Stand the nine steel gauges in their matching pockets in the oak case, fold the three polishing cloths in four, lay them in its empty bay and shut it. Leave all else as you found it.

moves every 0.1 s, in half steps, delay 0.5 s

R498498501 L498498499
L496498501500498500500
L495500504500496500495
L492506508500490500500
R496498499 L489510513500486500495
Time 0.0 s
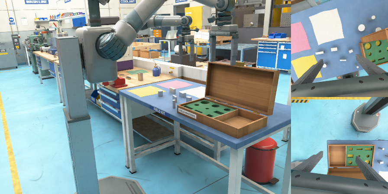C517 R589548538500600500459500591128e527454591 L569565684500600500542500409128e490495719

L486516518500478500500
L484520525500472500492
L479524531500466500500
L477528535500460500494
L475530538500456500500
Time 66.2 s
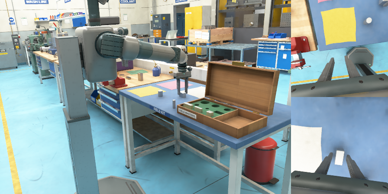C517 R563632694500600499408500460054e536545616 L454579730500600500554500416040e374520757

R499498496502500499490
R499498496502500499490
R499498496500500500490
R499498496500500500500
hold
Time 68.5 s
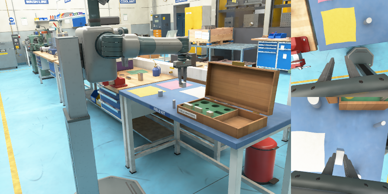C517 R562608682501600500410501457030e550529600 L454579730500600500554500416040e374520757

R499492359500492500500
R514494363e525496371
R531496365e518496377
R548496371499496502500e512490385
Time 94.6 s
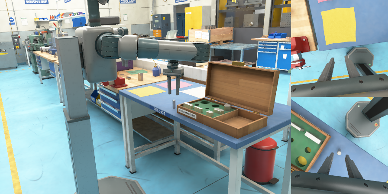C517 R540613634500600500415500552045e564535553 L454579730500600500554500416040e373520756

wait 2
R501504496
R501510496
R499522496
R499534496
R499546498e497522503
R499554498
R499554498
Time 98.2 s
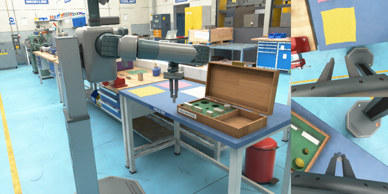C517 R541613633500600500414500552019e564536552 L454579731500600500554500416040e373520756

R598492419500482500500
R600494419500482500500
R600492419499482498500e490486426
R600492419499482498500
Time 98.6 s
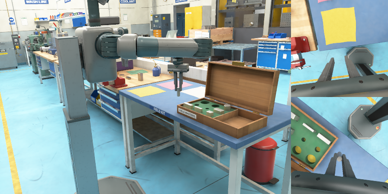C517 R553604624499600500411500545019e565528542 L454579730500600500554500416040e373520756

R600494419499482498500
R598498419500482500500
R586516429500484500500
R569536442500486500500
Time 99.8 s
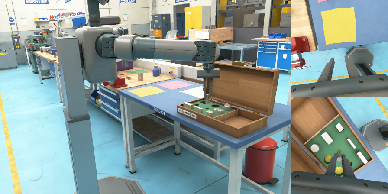C517 R587613597499600499403499524019e561531517 L454579730499600500554500416040e373520756

hold
R498500499
R498504499
R498508499e502500508
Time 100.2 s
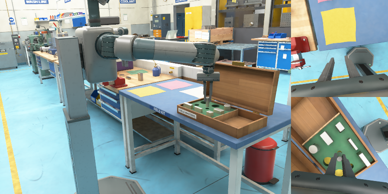C517 R587615597500600499403500525019e561532517 L454579730500600500554500416040e373520756

R498510499
R499512498
R500512500
R500512500
R498512499
R498512499
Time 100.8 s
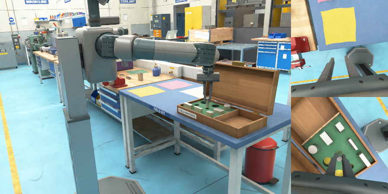C517 R587617597499600499403500525019e561532518 L454579730499600500554500416040e373520756

R498512499
R499510498
R499510498
R499510498
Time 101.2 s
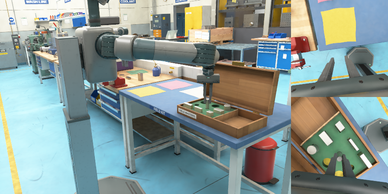C517 R587619597499600499403500525019e561533518 L454579730499600500554500416040e373520756

R498512499
R498512499
R498512499
R499510498
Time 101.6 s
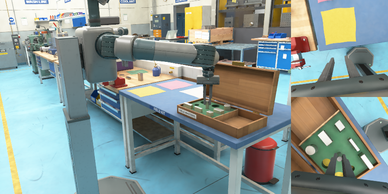C517 R587621597500600499403500524019e561534518 L454579730499600500554500416040e373520756

hold
R499498498
hold
hold
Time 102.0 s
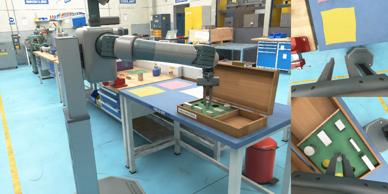C517 R587623597500600499403500524019e561536519 L454579730499600500554500416040e373520756

hold
hold
hold
R497498497500500500510
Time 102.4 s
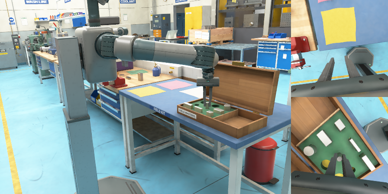C517 R587623597500600499403500525019e561536519 L453579730500600500554500416040e373520756

R497498497500500500509
hold
hold
hold
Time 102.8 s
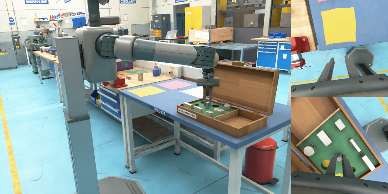C517 R587623597500600499403500525019e561536519 L454579730499600500554500416040e373520756

hold
R499492498
R499482498
R499464498
R499446498
R498426499500498500500
R498410501500496500503
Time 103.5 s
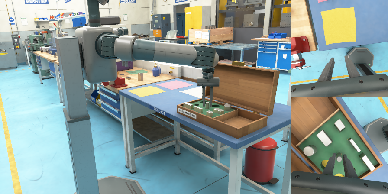C517 R587623597500600499403500525028e561536519 L454579730500600500554500416040e373520756

R494406502500486500500
R493410506500474500500
R492430508500464500500e505460509
R491450511500458500504e505468511
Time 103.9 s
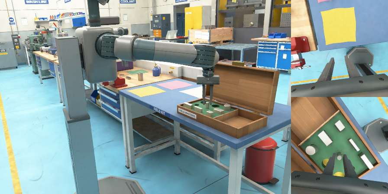C517 R587618597500600499403500525028e561533518 L454579730499600500554500416040e373520756

R491464511500456500500e504478514 Le504500501
R489470511500456500500
R491472513500456500500
R489476511500456500505
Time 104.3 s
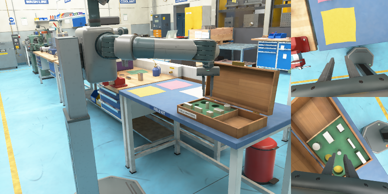C517 R587604598500600499401500517031e561526517 L454579730499600500554500416040e373520756

R489476511500454500500
R489474511500454500500
R489474513500454500500
R489474513500456500505
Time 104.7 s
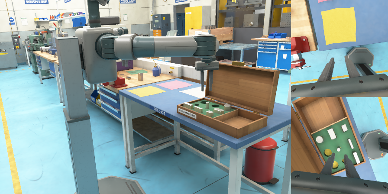C517 R585598600500600499400500493035e562523519 L454578731500600500554500416040e373520756

R491474511502456499500
R491474511502456501503
R491474511502454501500
R489474511500454500500e503482518
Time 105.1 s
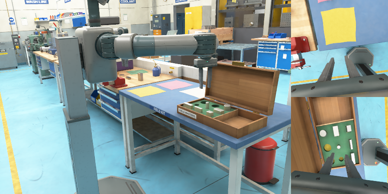C517 R584594602500600499406500467040e562522520 L454579730499600500554500416040e373520756

R489476511500456500500 Le504498501
R489476511500456500503e503482518
R491476513500456500500e504490514 Le504492501
R491480511500454500500
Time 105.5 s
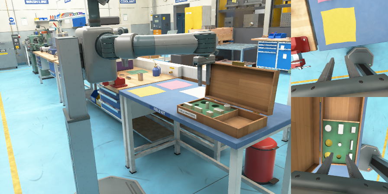C517 R582591604500600500415500448048e562520521 L454579730499600500554500416040e373520756

R490482509500454500500
R490484509500456500500
R489486507500456500500
R490484509502456499500
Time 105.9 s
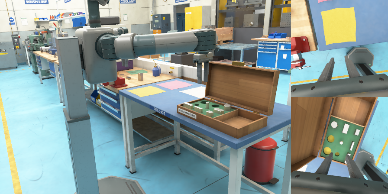C517 R581587606500600500430500429051e563517523 L454578731500600500554500416040e373521756

R490484509502454499500
R490484509500454500503
R490484509500454500500
R490484509500456500500
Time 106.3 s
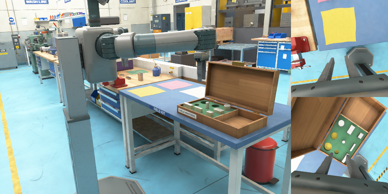C517 R580585608500600500449500414051e563517525 L454579730499600500554500416040e373520756

R490486509500456500500
R489486507500456500500e502490514
R489486507500456500500
R489484507500454500500
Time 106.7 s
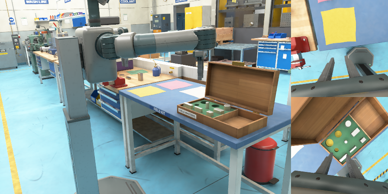C517 R578582610500600500471500404054e563516526 L454579730499600500554500416040e373520756

R490484509500454500500
R490484509500456500500
R490486509500458500500
R489486507500460500500
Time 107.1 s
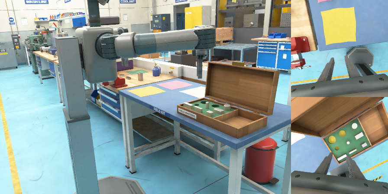C517 R577580612500600500498500400054e563515528 L454579730499600500554500416040e373520756

R491488507500466500500
R493488504502472499500
R494492502502480499500
R496494499500484500500
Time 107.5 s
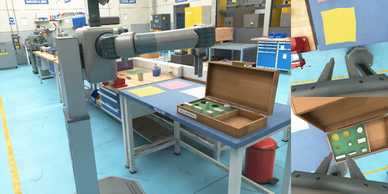C517 R576578613500600500519500402054e563514529 L454579730500600500554500416040e373520756

hold
hold
R499498498
hold
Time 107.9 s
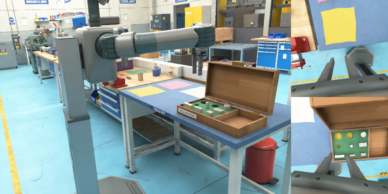C517 R574576615500600500538500407054e564514530 L454579731500600500554500416040e373520756

hold
R499494496 L499494496
R499484496e500482500 L499484496e504484501
R499468496e500466500 L499468496e504468501
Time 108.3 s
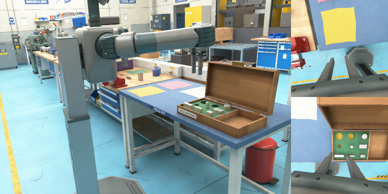C517 R574576615500600500542500409054e564514531 L454579730500600500554500416040e373520756

R498450499e501450502 L499450498e504452501
R497436497e501442502 L497434497e507444502
R497432497e501440502 L497430497e507440502
R499432496e501438502 L499430496e507438502
R499434498e501438502 L499432496e507438502
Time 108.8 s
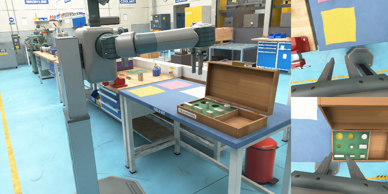C517 R574575615500600500541500409054e564512531 L454578730499600500554500416040e373519756

R499436498e501440502 L499436498e507438502
R499438498e501442502 L499438498e504438501
R499438496e501440502 L499438498e504438501
R497438497e501440502 L499438496e504438501
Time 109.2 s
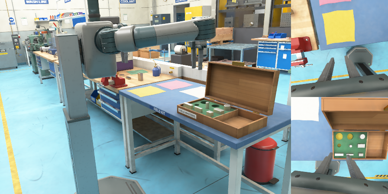C517 R574566615500600500541500409054e564502531 L453568730500600500554500416040e373510756

R497440497e501442502 L497440497e504438501
R497450497e501446502 L497450497e502440501
R499466496e501462502 L499464496e502456501
L499480496
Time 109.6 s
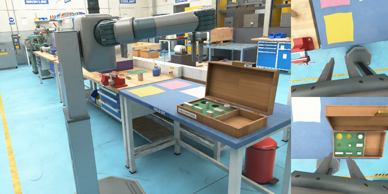C517 R574556615500600500541500409054e564493531 L454559731500600500554500416040e374500756

hold
hold
R499496498
hold
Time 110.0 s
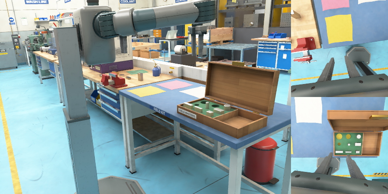C517 R574547615500600500541500409054e564484531 L453549730499600500554500416040e373491756

hold
hold
B503499501
B509495503
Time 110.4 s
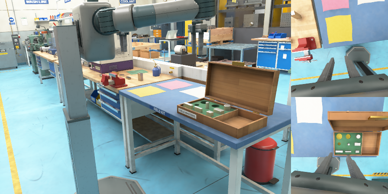C517 R574546615500600500541500409054e564483531 L454549730499600500554500416040e373490756

B519489506
B529483509
B538478512
B544475514
B550472516
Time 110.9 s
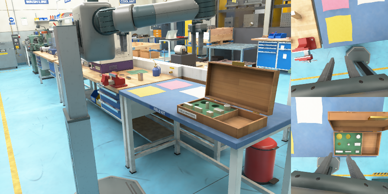C517 R575546615500600500542500409054e565483531 L454548730500600500555500416040e374490756

B553470517
B555469518
B555469518
B554470517
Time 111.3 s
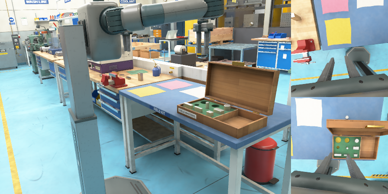C517 R589546618500600500544499410054e584483534 L465549730500600500557500418040e387490754

B551471516
B545474514
B538478512
B530483510
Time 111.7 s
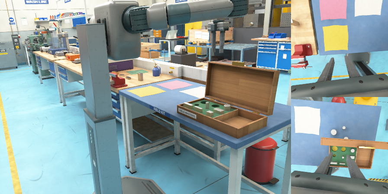C517 R613546625500600500549500413054e612483541 L483549730500600500561500421040e403490749

R491494496502500499500 B522488507
B512493504
hold
hold
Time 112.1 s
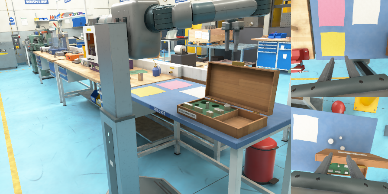C517 R637547632500600500553500415054e637483547 L503549731499600500565500424040e419490747

hold
hold
hold
hold
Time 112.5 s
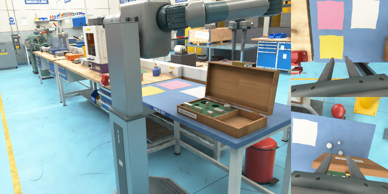C517 R643546635500600500554500416054e644483549 L507549732499600500566500425040e423490746

hold
hold
hold
hold
